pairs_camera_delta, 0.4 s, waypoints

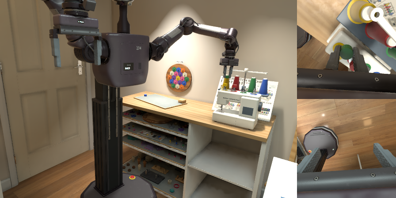R -200 -107 585, -3 97 25, -71 16 -69, 110. L 539 -156 1394, -3 97 26, 100 3 0, 25. Base. Camera 1251, 3 -97 -25

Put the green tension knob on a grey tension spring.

R: position x=+0 y=+0 z=+0 rotation rx=+0.0 ry=+0.0 rz=-0.1 | L: position x=+68 y=+16 z=-90 rotation rx=+0.1 ry=-14.1 rz=-3.9 grip=-2 | base forward=+0 left=+0 turn_left=+0.0
